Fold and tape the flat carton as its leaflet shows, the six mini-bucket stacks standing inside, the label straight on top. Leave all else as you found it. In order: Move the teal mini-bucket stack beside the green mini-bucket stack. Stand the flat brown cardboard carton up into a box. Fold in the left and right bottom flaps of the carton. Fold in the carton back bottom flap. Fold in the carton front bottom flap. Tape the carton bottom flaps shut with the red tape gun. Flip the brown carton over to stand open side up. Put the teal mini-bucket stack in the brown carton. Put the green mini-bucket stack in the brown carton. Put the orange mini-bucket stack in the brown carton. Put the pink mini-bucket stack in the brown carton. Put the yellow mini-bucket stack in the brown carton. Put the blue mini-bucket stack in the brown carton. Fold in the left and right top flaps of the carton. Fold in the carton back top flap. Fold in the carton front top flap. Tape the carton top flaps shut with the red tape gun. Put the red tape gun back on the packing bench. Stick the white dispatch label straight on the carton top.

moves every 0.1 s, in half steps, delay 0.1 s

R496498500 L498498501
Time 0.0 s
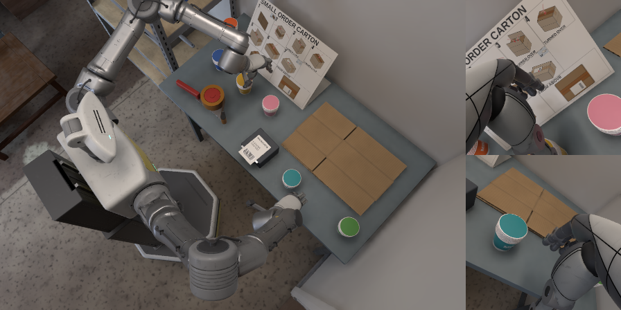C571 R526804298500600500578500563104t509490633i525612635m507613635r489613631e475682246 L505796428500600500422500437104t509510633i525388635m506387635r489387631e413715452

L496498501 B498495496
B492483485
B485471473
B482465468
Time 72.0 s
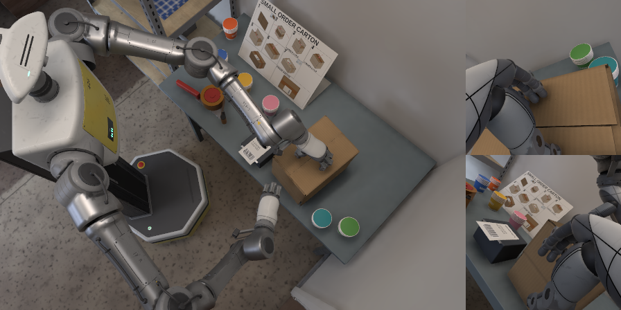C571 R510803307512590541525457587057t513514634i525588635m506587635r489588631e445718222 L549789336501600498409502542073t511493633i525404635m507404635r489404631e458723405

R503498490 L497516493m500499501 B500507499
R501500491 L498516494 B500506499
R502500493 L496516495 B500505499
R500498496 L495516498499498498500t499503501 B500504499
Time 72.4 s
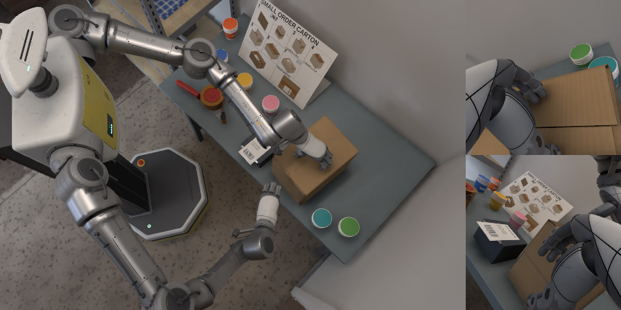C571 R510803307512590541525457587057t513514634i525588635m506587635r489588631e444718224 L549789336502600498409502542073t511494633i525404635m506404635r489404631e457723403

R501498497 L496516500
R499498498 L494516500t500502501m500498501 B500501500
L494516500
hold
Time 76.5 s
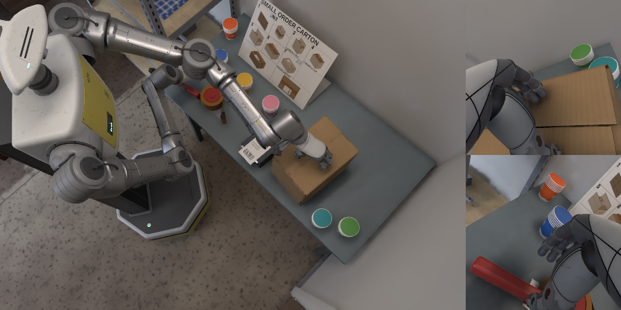C571 R431818440500600500561500580057t513514634i525588635m506588635r489588631e428779334 L549789336502600498409503542073t511493633i525404635m506404635r489404631e457723403

R499508498e508496499
R499524498500498500500e522488496
R499542496e534484493 Lm500501500
R497556493500498500500e539480496 L494516502
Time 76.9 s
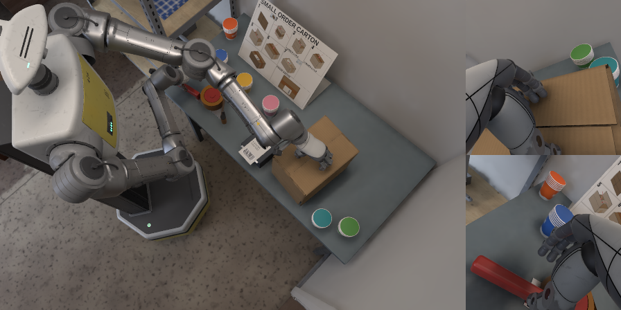C571 R431820440500600500561500579057t513514634i525588635m506588635r489588631e430778333 L549789336502600498409503541073t511493633i525404635m507404635r489404631e457723402

R497558493500498500500e538478498 Lt499503501m500501501
R499548496e529480504
R499536498e521484505
R499524498e517488504
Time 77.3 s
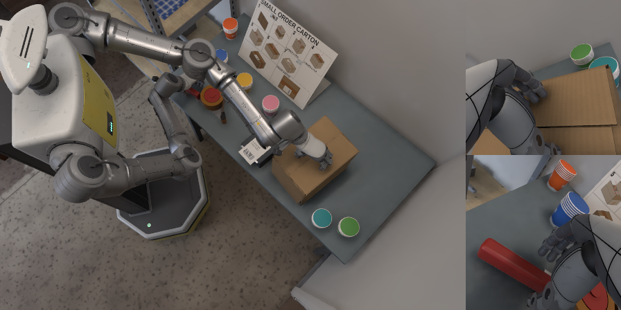C571 R430832439501600499560500580057t513514634i525588635m506588635r489588631e437774334 L549789336502600498409503541073t511493634i525404635m507404635r489404631e457723402

R501512497e511490502 L496514501
R501504497
Lt500503499
hold
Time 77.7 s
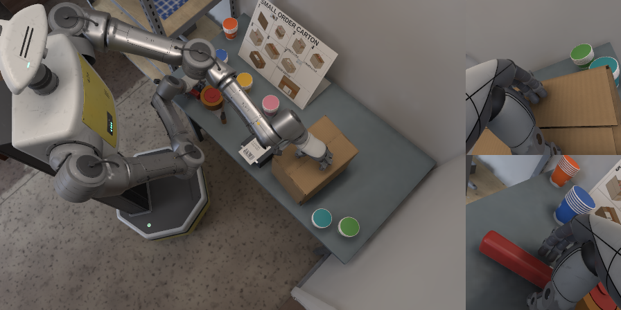C571 R431836439500600500560500580057t513514634i525588635m506588635r489588631e439772334 L549789336502600498409503541073t511494635i525404635m507405635r489404631e457723402

Rt501505500i500496500m500497500r500497500
Rt501506500i500495500m500495500r500495500 L494514502m500499501
Ri500495500r500495500
Rt501504500i500495500m500495500r500495500
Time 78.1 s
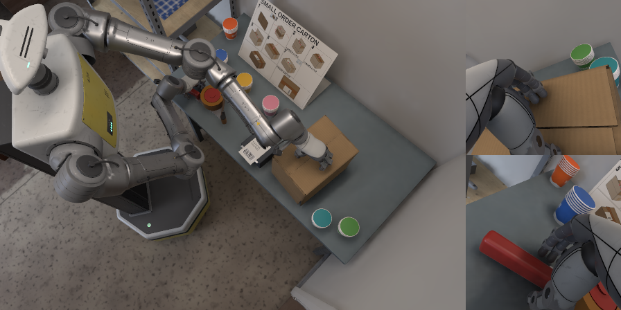C571 R430836439500600500560500580051t513517634i525585635m506585635r489586631e439772334 L549789336502600498409503541074t511494634i525404635m507405635r489404631e457723403

Rt501504500i500495500m500495500r500495500
Ri500495500m500495500r500495500 L494516502t500502500m500499500
Rt501503500i500495500m500495500r500495500
Rt501503500i500495500m500495500r500495500 Lm500498500
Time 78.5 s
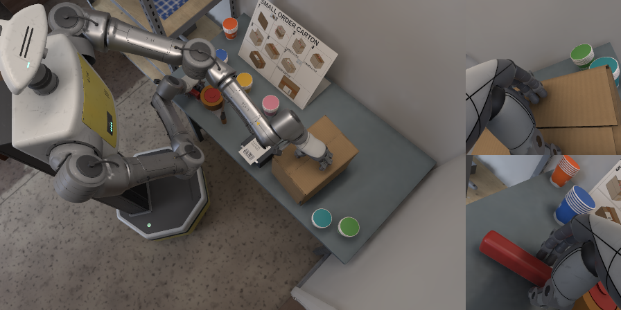C571 R430835439500600500560500580040t514522634i525579635m506579635r489580631e439772334 L549789336502600498409503541073t511494633i525404635m506405636r489404631e457723403

Rt501504500i500495500m500495500r500495500
Ri500495500m500495500r500495500
Rt501504500i500495500m500495500r500495500 Lt500502501
Rt501504500i500495500m500495500r500495500
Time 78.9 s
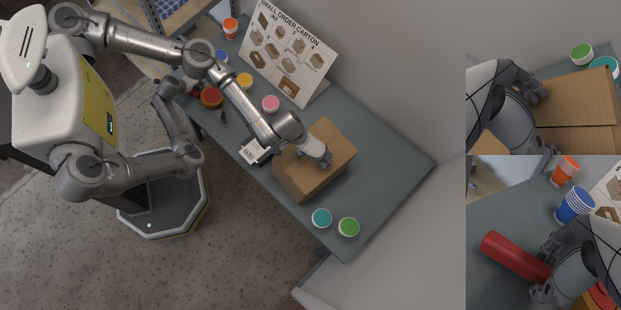C571 R430836439500600500560500580031t515526634i525573635m506573635r489574631e439772334 L549789336502600498409503542073t511494633i525404635m506404635r489404631e457723402

Rt501504500i500495500m500495500r500495500
Rt501504500i500495500m501495500r500495500 Lm500499501
Rt501504500i500495500m501495500r500495500
Rt500499500i500499500m501500500r500495500 L496516501
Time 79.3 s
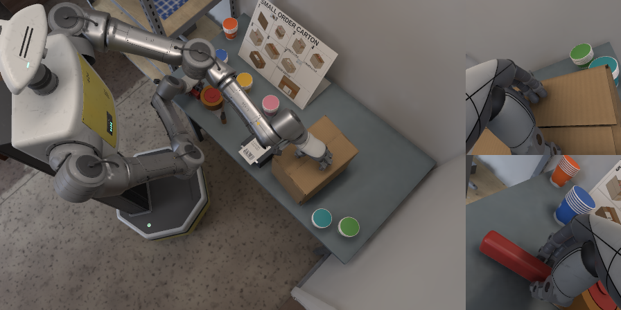C571 R430835439500600500560500580021t515530634i525567635m506567635r489567631e439772334 L549789336502600498409503542073t511493634i525404635m506404635r489404631e457723402

Rt501512497i499494498m500497499r500498499
Rt503525492i498488495m499494497r500496499 Lm500499501
Rt504534487i498483493m499491496r500495498 Lt500503499
Rt503532487
Rt504533487i497482493m500490496
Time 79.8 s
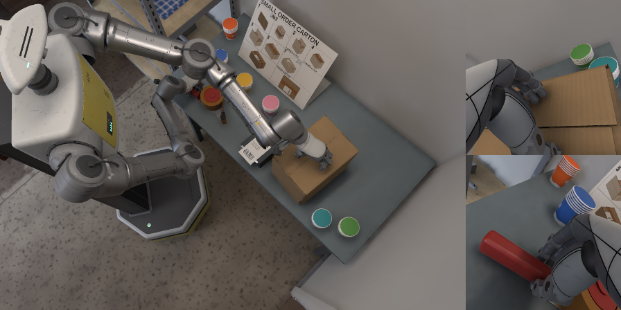C571 R430836439500600500560500580017t516532634i525564635m506565635r489565632e439772334 L549789336502600498409503542073t511494634i525404635m506404635r489404631e457723402

Rt503533487
Rt503533487
Rt503533487m499490496
R501492497503500503500t503533487r500494498
R503482497507500508500t503533487e520492486
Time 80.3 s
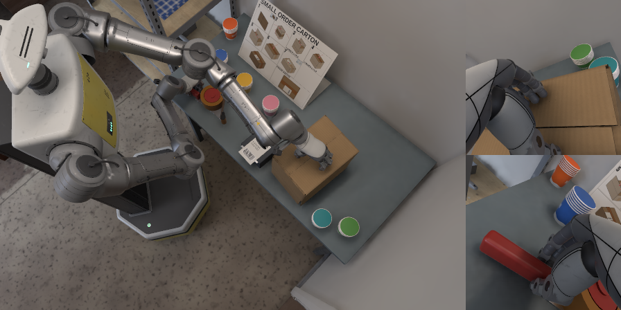C571 R430835439500600500559500580016t516533634i524565635m507565635r489565632e439772334 L549789336502600498409503542073t511494633i525404635m506405635r489404631e457723403

R508466493510500515500t503532487e537484475 Lt500502501
R510450487514498520500t503532486e553474465
R512444482518498523500t503532487i498480492e552476450
R516440481521498526500t503531487e542482443
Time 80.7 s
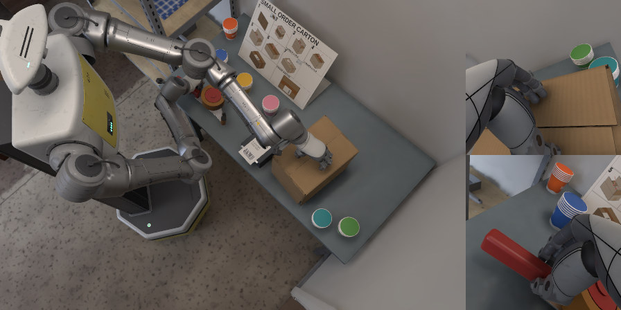C571 R432828438488599508558500581016t516533634i524565636m507566636r489566632e446769329 L549789336502600498409503542073t511494634i525404635m506405636r489404631e457723403

R517442478519498527500t502531487e535486441 Lm500498500
R521446477518496525500t502531487e533484442
R523448476518496525500t502531487i499480492e533480440 L494514502
R527450475518496525500t502531488e533476440
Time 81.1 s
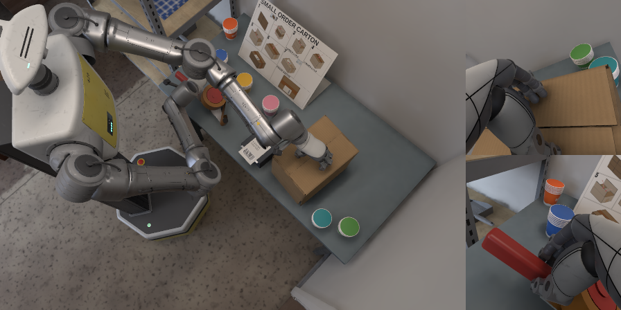C571 R435816434468592521556500583016t516533634i523566636m506566636r489565632e454766317 L549789336502600498409503542073t511493634i525404635m506404635r489404631e457723403

R528454472518496525500t502531488e533472442
R530456471519496527500t502531488
R533458470519494527500t502531487
R536462471516494526500t502531487
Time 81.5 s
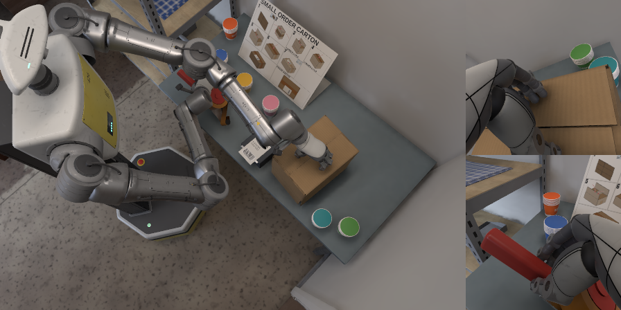C571 R440806428450581531554500584016t516533634i525565636m507566636r489565632e461760305 L549789336502600498409503542073t511493634i525404635m506404635r489404631e457723403

R538464470516496526500t502531487 Lt500502499
R540466472516496526500t501531487
R542470471516498526500t501531487
R545474472517498528500t501531488r500493497
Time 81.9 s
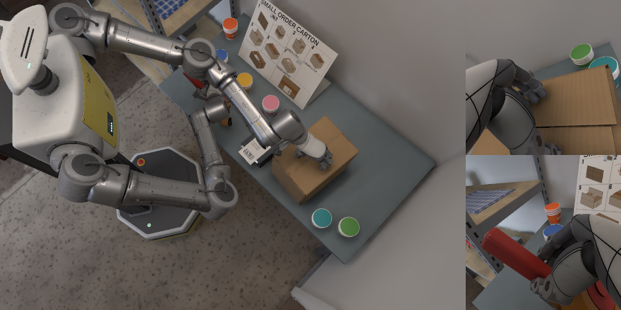C571 R448798423434565538551500586016t516533634i525565636m507566636r489565632e469749296 L549789336502600498409503542073t511494633i525404635m506404635r489404631e457723403

R545478472517498528500t501531488e573340540 Lt500502500
R556480472516502526500t501531488e563334568
R552482474512502521500t501531487r500494498e537384567 Lt500502501
R539488479508500516500t501531487
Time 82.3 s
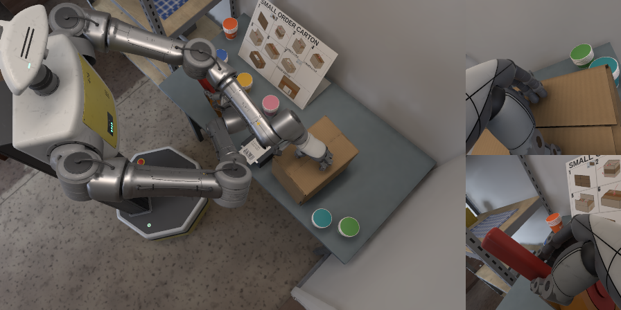C571 R458793417423544546551500586016t516533634i525565636m507565636r489565631e482722301 L549789336502600498409503542073t511494633i525404635m506404635r489404631e457723403

R520492486506498510500t501531487
Rt501531487 Lm500499501
Rt501531487
R498498501t501531487
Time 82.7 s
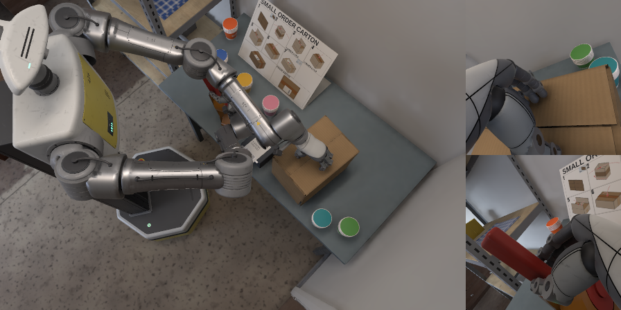C571 R462791414420537547551500586016t516533634i525565636m507565636r489565632e484715306 L549789336502600498409503541073t511493634i525404635m506404635r489404631e457723403

Rt501531487
R493492492t501531487
R484480480500502500500t501531488
R482474453507508502500t501531488 Lt500503500m500499501
R489478421514520503500t501531488
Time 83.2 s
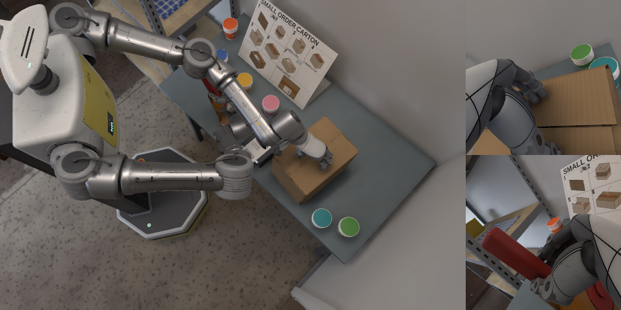C571 R460790413420537547551500586016t516533634i525565636m507565636r489565632e484714302 L549789336502600498409503541073t511493634i525404635m507404635r489404631e457723403

R496480401519528505500t501531487r500493497e465546355 Lm500500501
R498482396521530505500t501531487e454540363 Lt499504500
R497482398521528505500t501531487e449530378
R496484401522528507500t501532487r500494498e445524390
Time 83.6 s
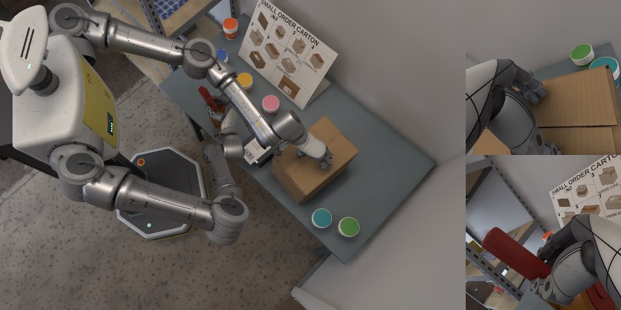C571 R460785394430528565566492575016t516533634i525565635m507565636r489565631e477722273 L549789336502600498409503541073t511494634i525404635m506405636r489404631e457723403

R497482403524528506500t501532487r500495498e444516404
R499484402524530506500t500532487e443510413 Lt500503499
R506482405519526505500t500532487e448498426 Lm500499500
R519480409514522503500t500532487e457484437
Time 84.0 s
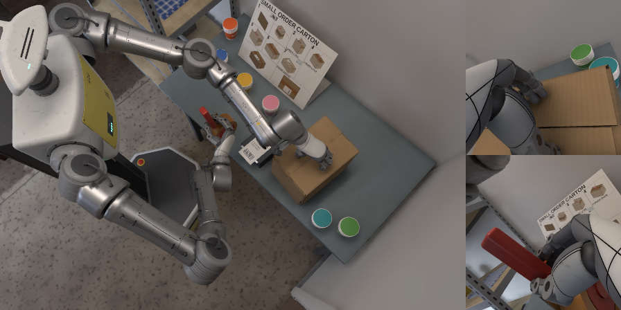C571 R461781372445514583581485556016t516533634i525565635m507565636r489564631e464726250 L549789336502600498409503541073t511494634i525404635m506405636r489404631e457723403

R535476412509516501500t500532487e467466446
R547474416504512500500t500532487e474456454
R555472419502512499500t500532487e479448461 L495514504
R557472420500512500500t500532487 Lt500502500
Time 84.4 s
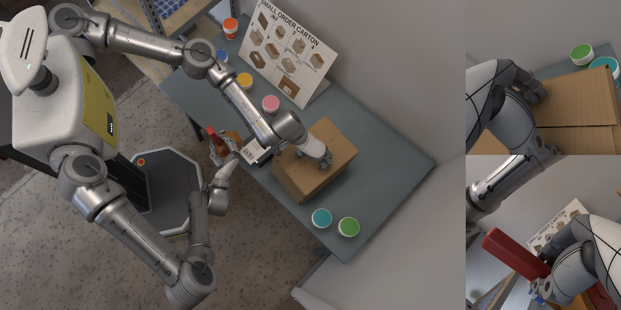C571 R468776353457507590589483543016t516533634i525565635m507565635r489564631e456719236 L549789336502600498409503541074t511494633i525404635m506404635r489404631e457723403

R558472418500512500500t500532487 L493516505
R558470418502512499500t500532487 Lt500500501m501498501
R558470418502512499500t500532487
R558472418500512500500t500532487e482464481 Lt500500501
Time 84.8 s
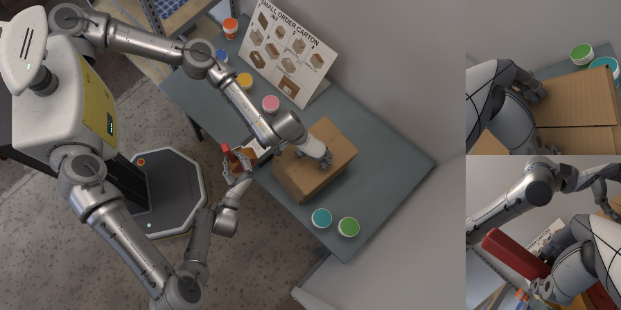C571 R481771335466507594592483535016t516533634i525565635m507565635r489564631e450709229 L549789336502600498409503542074t511494633i525404635m506404635r489404631e457723403

R556470418500512500500t500532487e486466486
R557470420502512499500t500532487 L494516502
R557464426502514499500t500532487
R558454435500514500500t500531488
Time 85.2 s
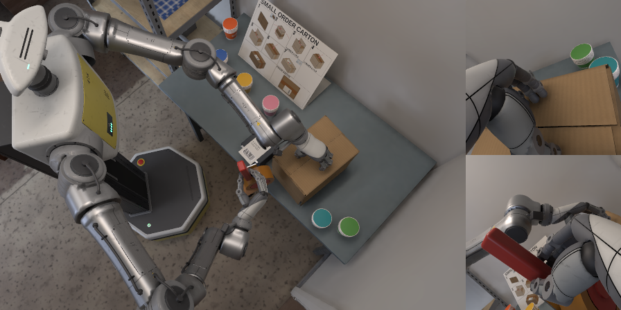C571 R495765317474507596595483527016t516533634i525565635m507565635r489564631e445701224 L549789336502600498409503541073t511493634i525404635m507404635r489404631e457723403

R560440445499516498500t499531488 L493514505m500499500
R562430455499516498500t499532487
R561426459502518499500t499532487
R560424460502518499500t499532487 Lm500500501
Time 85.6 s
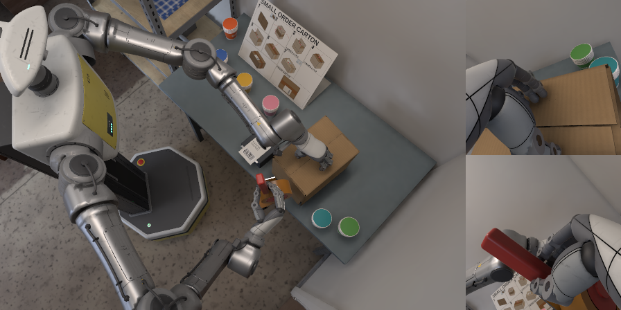C571 R509753304485508599597483516016t516532634i525565635m506565635r489564631e441693221 L549789336502600498409503541073t511493634i525404635m507403635r489404631e457723403

R562428467499516498500t499532488e496466501 Lt500502500
R569436478499514498500t499532488m500490495
R580450497500512500500t499532487
R587464516500508500500t499532487
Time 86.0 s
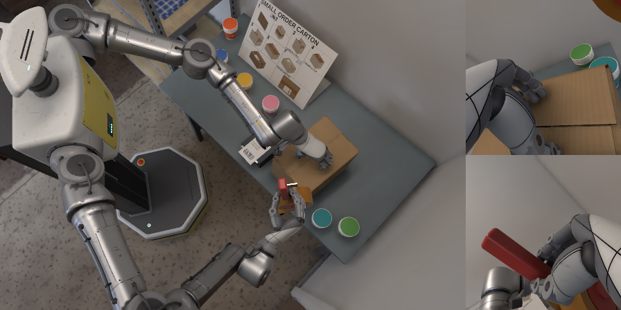C571 R523739297496507600598483505016t516532634i525565635m507565635r489564631e439686220 L549789336502600498409503541073t512492634i525404635m507403635r489404631e457723404

R594474528499506498500t499532487m499491496r500496499 Lm500501500
R597478535t499532487 Lt500503500
R586482533500504500500t499532487e563522546
R567486528502506499500t499532487e550514541
